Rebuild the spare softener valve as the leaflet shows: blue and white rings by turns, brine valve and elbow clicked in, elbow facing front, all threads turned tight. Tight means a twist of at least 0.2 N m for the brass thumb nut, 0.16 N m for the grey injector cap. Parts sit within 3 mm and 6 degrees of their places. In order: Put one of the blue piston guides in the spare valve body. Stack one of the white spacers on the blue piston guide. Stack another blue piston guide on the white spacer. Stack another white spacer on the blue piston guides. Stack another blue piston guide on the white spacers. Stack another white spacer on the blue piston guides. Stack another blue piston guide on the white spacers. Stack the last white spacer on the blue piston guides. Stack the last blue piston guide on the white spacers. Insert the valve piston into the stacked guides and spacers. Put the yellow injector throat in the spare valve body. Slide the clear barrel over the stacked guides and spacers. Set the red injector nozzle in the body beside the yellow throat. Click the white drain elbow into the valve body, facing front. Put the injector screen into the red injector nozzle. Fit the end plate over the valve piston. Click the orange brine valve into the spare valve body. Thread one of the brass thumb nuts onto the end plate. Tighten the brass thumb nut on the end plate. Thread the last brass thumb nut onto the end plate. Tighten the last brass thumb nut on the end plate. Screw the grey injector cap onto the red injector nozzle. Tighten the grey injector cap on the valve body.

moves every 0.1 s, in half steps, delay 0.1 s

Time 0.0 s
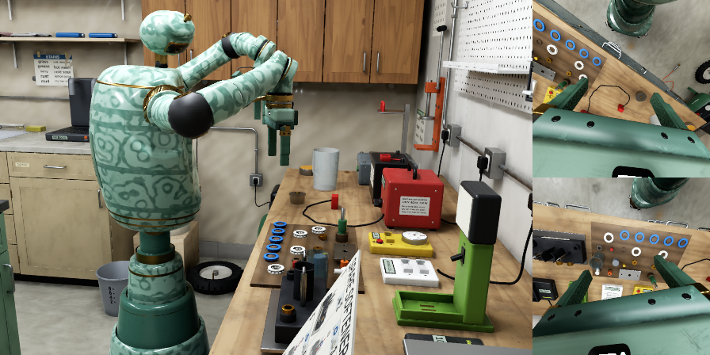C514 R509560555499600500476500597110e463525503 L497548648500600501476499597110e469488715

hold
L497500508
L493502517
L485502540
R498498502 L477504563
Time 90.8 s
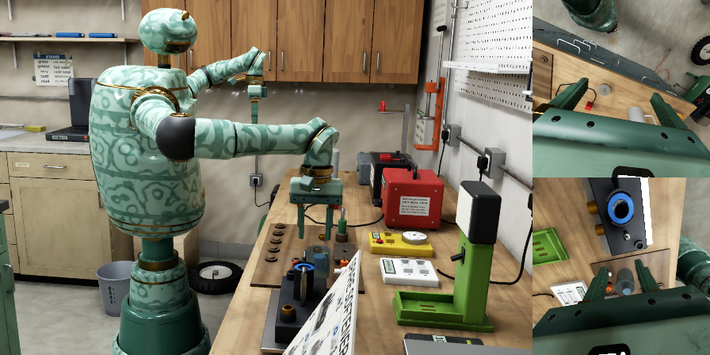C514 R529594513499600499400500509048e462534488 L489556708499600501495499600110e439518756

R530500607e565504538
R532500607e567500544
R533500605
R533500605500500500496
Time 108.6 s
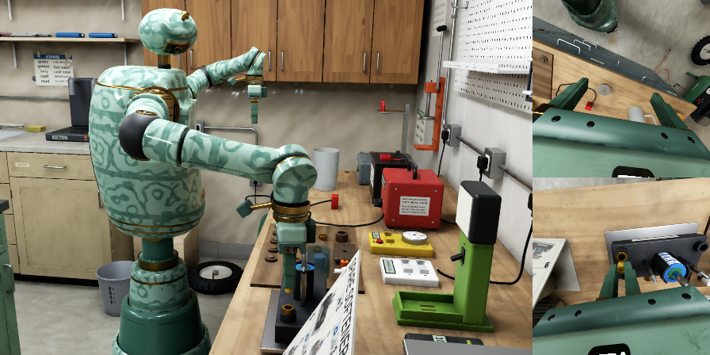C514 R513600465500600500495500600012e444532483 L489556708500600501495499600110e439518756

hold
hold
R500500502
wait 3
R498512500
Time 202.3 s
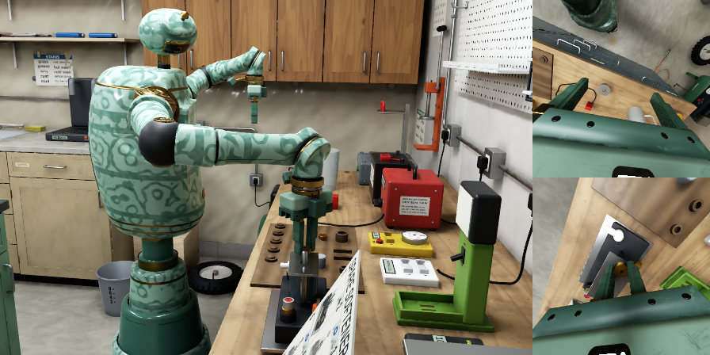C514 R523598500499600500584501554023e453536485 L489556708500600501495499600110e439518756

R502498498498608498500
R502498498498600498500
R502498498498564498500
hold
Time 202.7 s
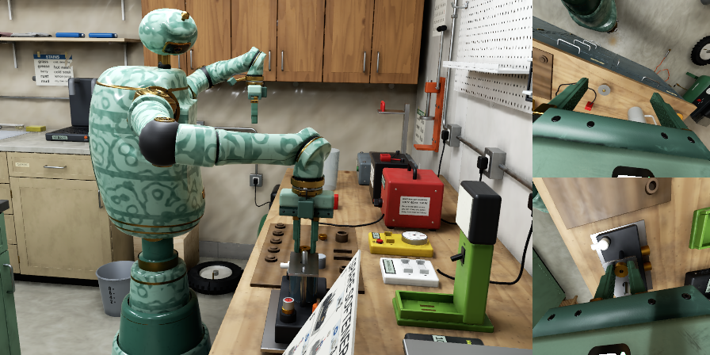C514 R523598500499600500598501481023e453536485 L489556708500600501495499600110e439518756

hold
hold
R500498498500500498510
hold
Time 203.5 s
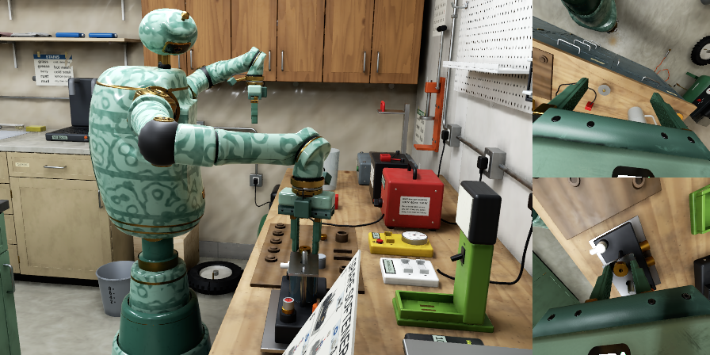C514 R523597500500600500596500472033e453536485 L489556708500600501495499600110e439518756

R500500500500404500500
R500500498500394502500
R500500500500394502500
R498500500500394500500
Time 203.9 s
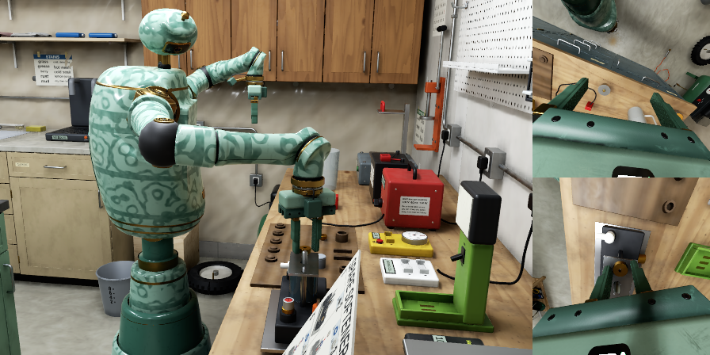C514 R523597500499600499592501539033e453536485 L489556708500600501495499600110e439518756

R498498500500392500500
R498498500500392500500
R500500500500394500500
R500500500500394500500e504498501
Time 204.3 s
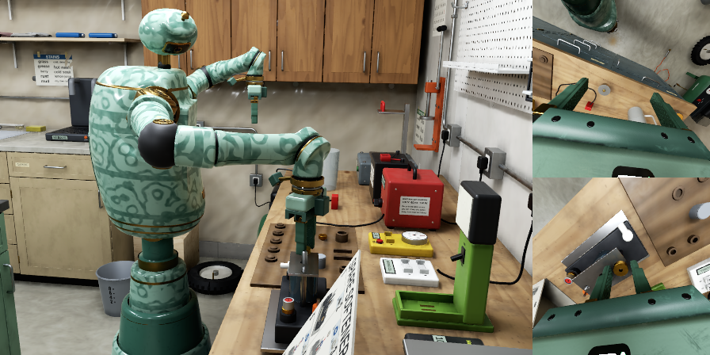C514 R523597500500600500538500593033e453537485 L489556708500600501495499600110e439518756

R500498500498392500500
R500498500498392500500
R498500500500394502500
R500500500500394502500
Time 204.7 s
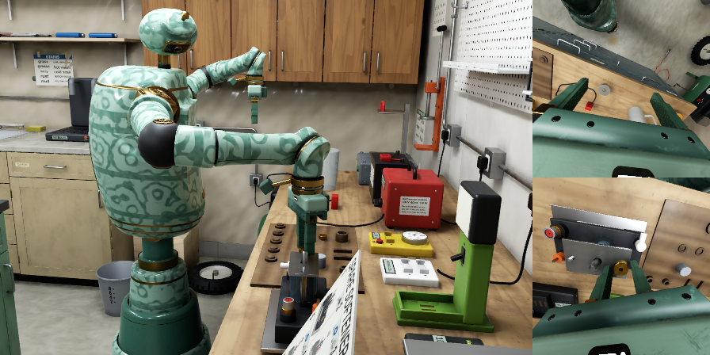C514 R523597500500600500461500592033e452537485 L489556708500600501495499600110e439518756

R500500500500394500500
R498500500500394500500
R498498500500392500500
R500498500498392500500
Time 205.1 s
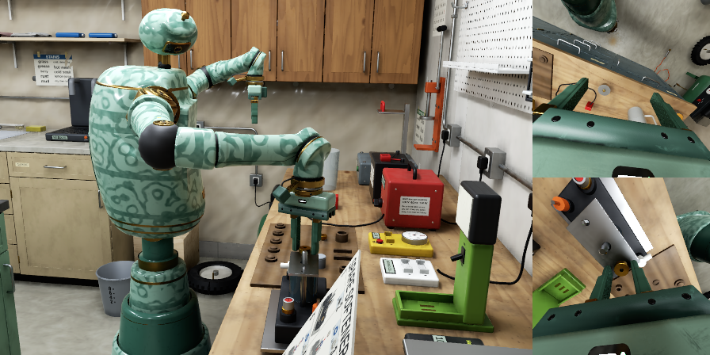C514 R523597500499600500408500538033e453537485 L489556708500600501495499600110e439518756

R500500500498394500500
R500500500500394500500
R498500500500394500500e500492498
R498498500500392500500
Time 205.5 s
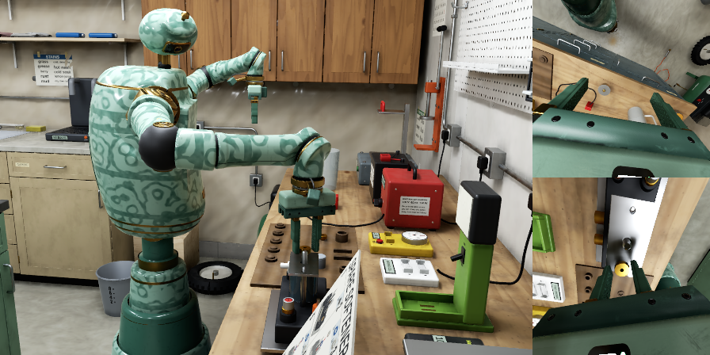C514 R523598500499600500408499461033e453538485 L489556708500600501495499600110e439518756

R500498500500392500500
R500500502500394500500
R500500500500418500500
R500498500500458500500
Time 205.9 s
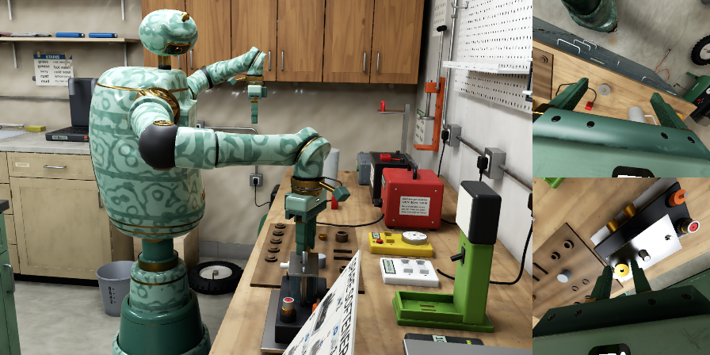C514 R523598500500600500460500408033e453537485 L489556708500600501495499600110e439519756

hold
hold
R498500500500500500484
hold
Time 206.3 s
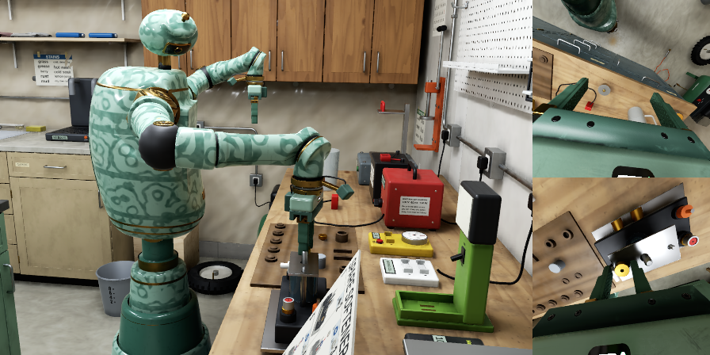C514 R523597500500600500470500404033e453538485 L489556708500600501495499600110e439519756

hold
hold
R500500502500524500500
R500500502500564500500
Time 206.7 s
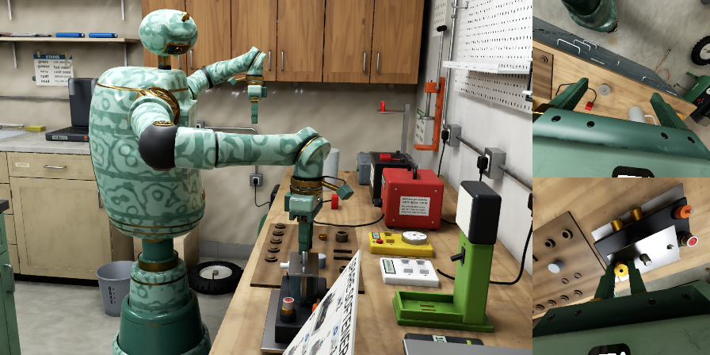C514 R523597500500600500469499405023e453538485 L489556708500600501495499600110e439519756

R500500502500594500490
R500500502500604500500
R500500502500606498500
R500498502500606498500
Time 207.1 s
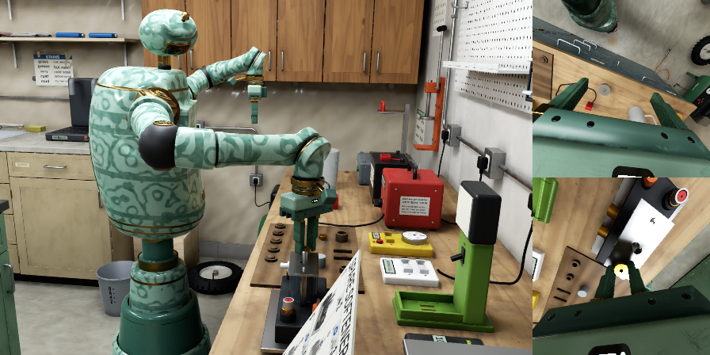C514 R523597500499600499417499444023e453537485 L489556708500600501495499600110e439519756

R500498502500606498500
R502498502502606498500
R502498502502604498500
R502498502500604498500
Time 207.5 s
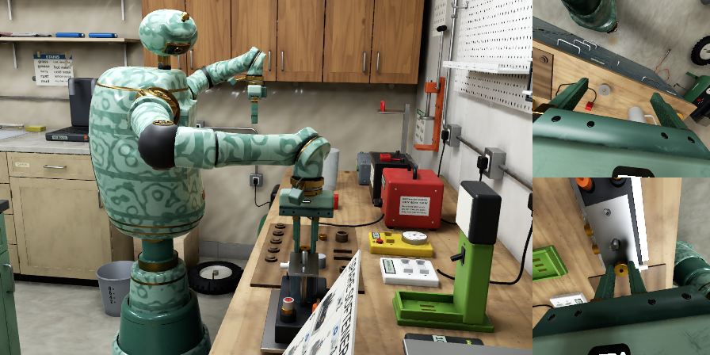C514 R523597500499600499402499518023e453537485 L489556708500600501495499600110e439519756

R502498502500604498500
R502498502500604498500
R502498502500606498500
R502498502500606498500
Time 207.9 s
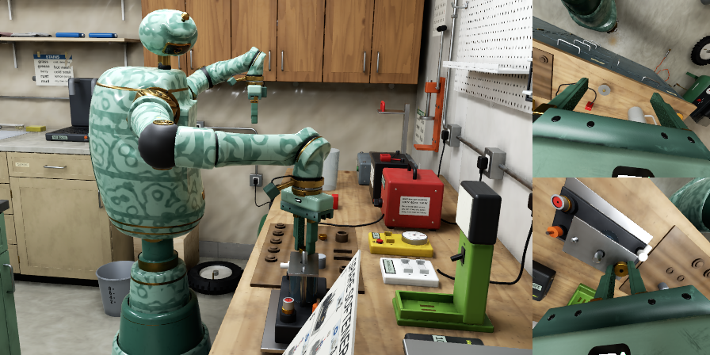C514 R523598500499600499442500581023e453537485 L489556708500600501495499600110e439519756

R502498502500604498500
R504498503500604498500
R504498501500606498500
R504498501500606498500
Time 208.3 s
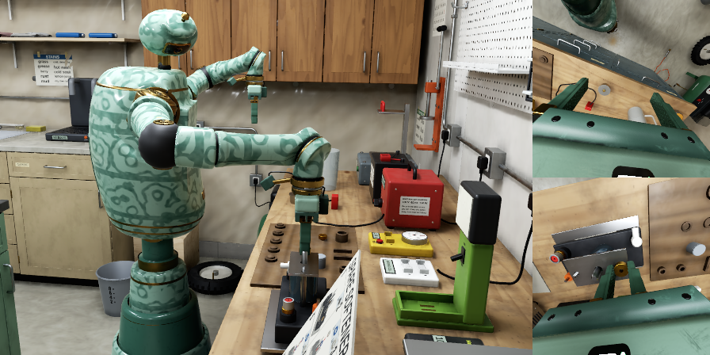C514 R523598500499600500515500599023e453537485 L489556708500600501495499600110e439519756

R502498500498604498500
R502498500498604498500
R502498500498582498500e502492500
R502498500500542498500
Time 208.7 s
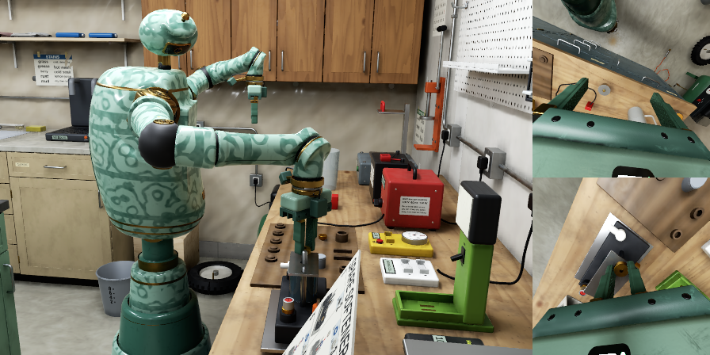C514 R523598500499600500578501563023e453537485 L489556708500600501495499600110e439519756

R502498500500514498500
hold
hold
R502498500500502500511
